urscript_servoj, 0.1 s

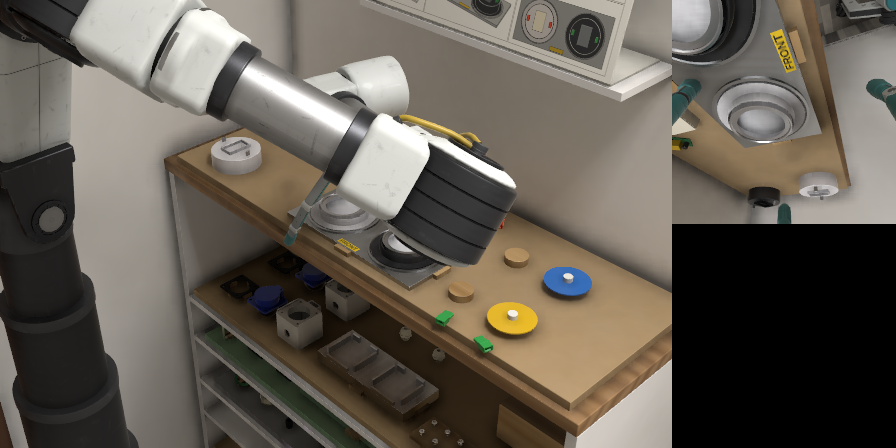R joints 46 59 -80 131 53 -51 -58, 440 -75 926, 19 50 -85, -66 70 26, 175, tips 0 -97 200, 84 48 199, -83 48 200. Torso joints 497. Base. Camera -375 -1000 1688, 56 63 -55, 74 -67 -2
servoj([0.8009, 1.0353, -1.3947, 2.2779, 0.9301, -0.8946, -1.0072])
rq_move(0)
set_thumb([0.000, -0.097, 0.200])
set_index([0.084, 0.048, 0.199])
set_middle([-0.083, 0.048, 0.200])
set_torso([0.497])
set_base([0.000, 0.000, 0.0000])

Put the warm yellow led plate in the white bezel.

servoj([0.8285, 1.0482, -1.3880, 2.2940, 0.9716, -0.9198, -1.0218])
set_index([0.084, 0.049, 0.200])
set_middle([-0.083, 0.049, 0.200])
set_base([0.000, 0.000, 0.0001])
